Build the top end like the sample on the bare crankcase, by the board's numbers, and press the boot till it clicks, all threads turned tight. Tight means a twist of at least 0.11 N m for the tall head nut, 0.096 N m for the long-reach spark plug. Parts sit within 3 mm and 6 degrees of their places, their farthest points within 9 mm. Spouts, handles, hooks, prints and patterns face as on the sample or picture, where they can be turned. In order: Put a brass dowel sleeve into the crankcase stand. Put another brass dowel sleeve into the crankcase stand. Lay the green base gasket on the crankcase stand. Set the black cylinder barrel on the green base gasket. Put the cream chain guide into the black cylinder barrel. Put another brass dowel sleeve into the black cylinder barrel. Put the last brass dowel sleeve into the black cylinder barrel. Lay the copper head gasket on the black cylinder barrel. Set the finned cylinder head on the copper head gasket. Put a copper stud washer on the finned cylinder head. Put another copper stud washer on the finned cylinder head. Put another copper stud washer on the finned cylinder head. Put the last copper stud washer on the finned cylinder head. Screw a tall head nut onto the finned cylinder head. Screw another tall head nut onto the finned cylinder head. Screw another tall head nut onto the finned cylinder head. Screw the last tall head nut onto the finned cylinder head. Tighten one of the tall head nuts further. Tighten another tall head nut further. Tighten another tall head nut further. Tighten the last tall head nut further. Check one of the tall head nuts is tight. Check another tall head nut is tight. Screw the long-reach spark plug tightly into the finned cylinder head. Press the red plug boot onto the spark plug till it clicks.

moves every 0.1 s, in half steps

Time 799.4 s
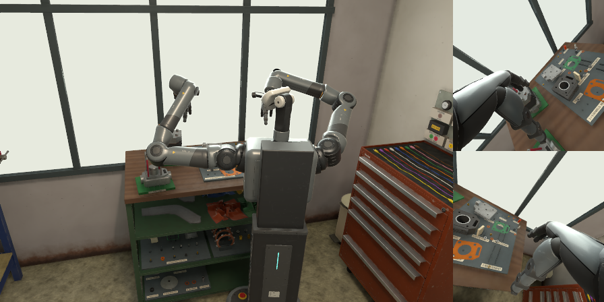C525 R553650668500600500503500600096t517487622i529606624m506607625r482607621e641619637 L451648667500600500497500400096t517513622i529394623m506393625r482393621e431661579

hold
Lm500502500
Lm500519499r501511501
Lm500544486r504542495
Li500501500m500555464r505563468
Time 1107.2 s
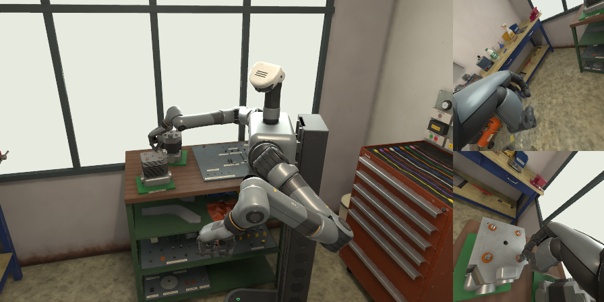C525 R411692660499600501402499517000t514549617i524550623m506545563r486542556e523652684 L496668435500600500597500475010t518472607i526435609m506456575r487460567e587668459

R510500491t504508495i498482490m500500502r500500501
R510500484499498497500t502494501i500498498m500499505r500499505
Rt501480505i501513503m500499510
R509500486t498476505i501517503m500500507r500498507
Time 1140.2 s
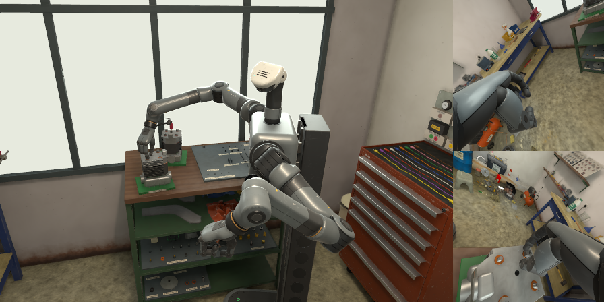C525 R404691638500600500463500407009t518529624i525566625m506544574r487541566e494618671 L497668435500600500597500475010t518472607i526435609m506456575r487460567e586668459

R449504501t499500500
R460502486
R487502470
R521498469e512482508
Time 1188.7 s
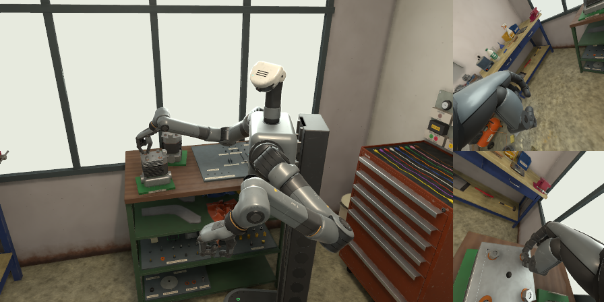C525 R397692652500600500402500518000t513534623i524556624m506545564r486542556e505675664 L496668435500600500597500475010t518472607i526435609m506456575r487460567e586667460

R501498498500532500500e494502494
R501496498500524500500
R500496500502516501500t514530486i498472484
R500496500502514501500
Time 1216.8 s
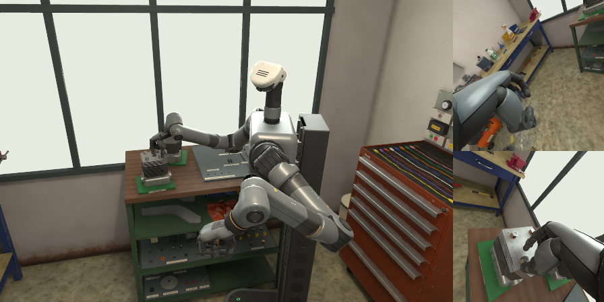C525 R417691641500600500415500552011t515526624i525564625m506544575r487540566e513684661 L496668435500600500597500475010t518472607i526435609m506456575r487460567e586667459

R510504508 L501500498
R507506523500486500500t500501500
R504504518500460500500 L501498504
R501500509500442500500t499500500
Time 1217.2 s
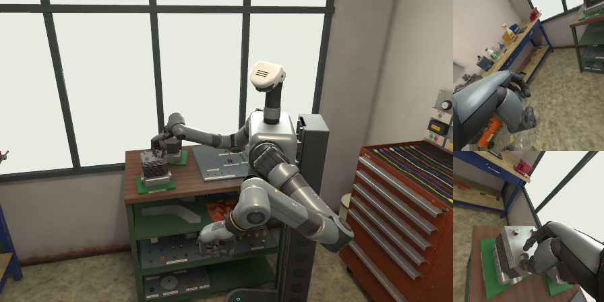C525 R418692642500600500411500545009t518528624i525564625m506544575r487540566e517684664 L496668435500600500597500475010t518472607i526435609m506456575r487460567e586667460

R497500501500436500500
R497500497500438500500
R496500499500442500500
R498500499498454499500
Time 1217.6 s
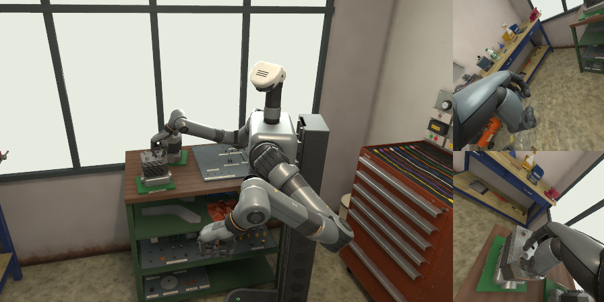C525 R418692643499600501400499495009t517528624i525564625m506544575r487540566e522680669 L496668435500600500597500475010t518472607i526435609m506456575r487460567e586667460

R499500502498472499500
R499500502500488500500
R500498500500496500500
hold
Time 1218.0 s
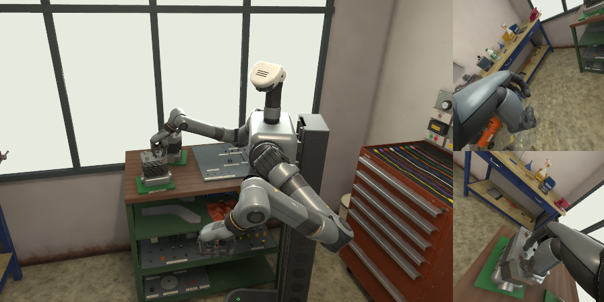C525 R418692643500600500402500482009t517528624i525564625m506544575r487540566e522679670 L496668435500600500597500475010t518472607i526435609m506456575r487460567e586667460

hold
hold
R501502498500502500500t500505500i500494500
R503502499
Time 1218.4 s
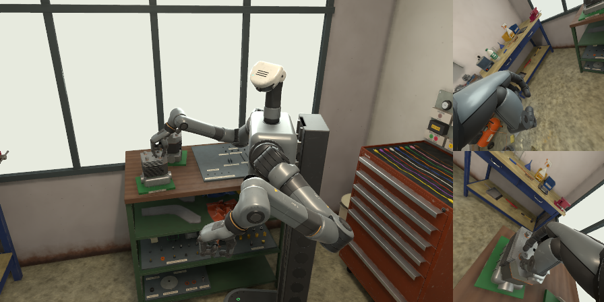C525 R418692643500600500402500483006t517530624i525561625m506544575r487540566e522679670 L496668435500600500597500475010t518472607i526435609m506456575r487460567e586667460

R503502499501504498500t500502500i499494500
R500500500500506500500i500498499
R500502500500508500500t502512497i499486495m500500498r500500499
R502502501500510500500t503524491i498476489m500500497r500500497
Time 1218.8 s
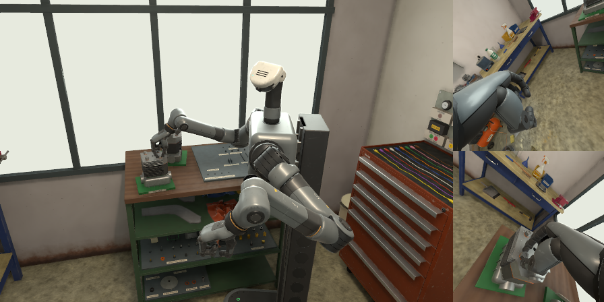C525 R418692643500600500401500487003t516532623i525559625m506544574r487540566e522679669 L496668435500600500597500475010t518472607i526435609m506456575r487460567e586667460

R502500501500514500500t504532486i497469483
R502500501502518501500m500500497r500500497
R503498499502522501500t508528488m500500497r500500497
R504498495500526500500t509523490m500500497
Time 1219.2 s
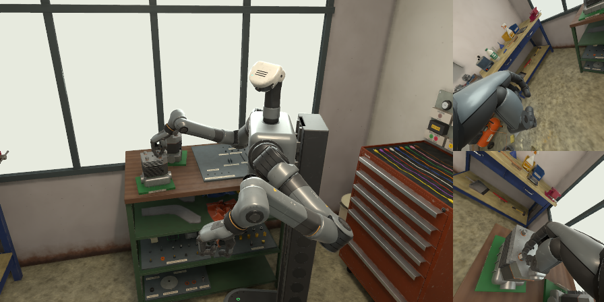C525 R417693643500600500400500502000t510543620i524554623m506544570r487540562e522680668 L496668435500600500597500475010t518472607i526435609m506456575r487460567e586667460

R506496494500528500500m500500497r500500497
R509496492500530500500
R514496496500532500500t504508496i498476486m500500497r500501497
R514496496500532500500e491502495
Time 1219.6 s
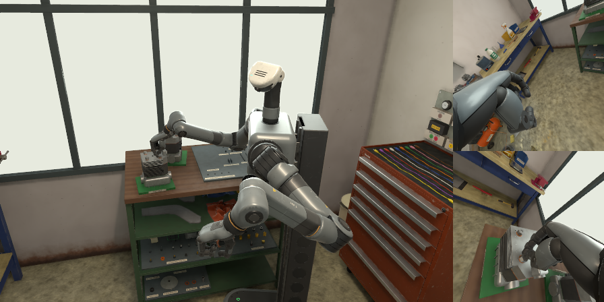C525 R417693643499600500403499526000t515555615i524551622m506545568r487541558e520682666 L496668435500600500597500475010t518472607i526435609m506456575r487460567e586667460

R514496496500532500500i498476486m500500497r500501498
R513496498500530500500i498475486m500500497r500501499 L504498499
R513496498501518498500t505508496r500501499
Ri498475485r500501499
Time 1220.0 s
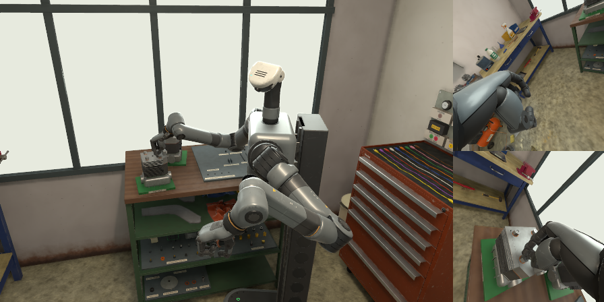C525 R417693643500600500409500542000t514555615i524551623m506546566r487542557e517683664 L495668435500600500597500475010t518472607i526435609m506456575r487460567e586667459

Rt506509496i498474485m500500498
R513498500500500500500
Ri498474484m500499498
R507496498500500500500t506510495i498473484
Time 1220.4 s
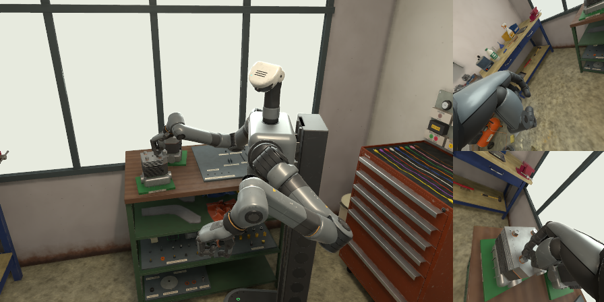C525 R417692643499600500409499542000t514555616i524550623m506546565r486543556e517683664 L495668435500600500597500475010t518472607i526435609m506456575r487460567e586667459

hold
R509496499m500499498 L506500500
Rt506511495
Rm500499499
R513496498t505505498i499481489m500499500r500500502
R516498497501498498500t501490503i500499498m500497504r500499505 L507498498
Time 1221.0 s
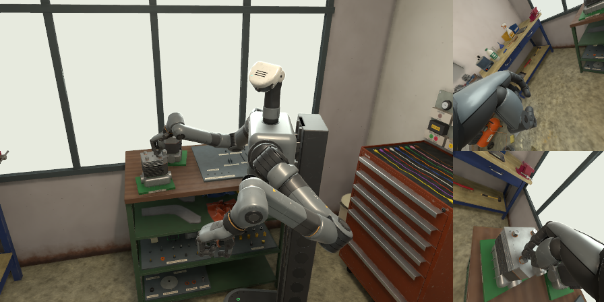C525 R417692643499600500409499542000t514554617i524549623m506546565r486543557e517683664 L495668435500600500597500475010t518472607i526435609m506456575r487460567e586668459

Rt498476505i501513502m500496507r500498509
R513498498t497474505i501516502m500499508r500498508
Rt497474506
Rt501477505i501506501m500501504
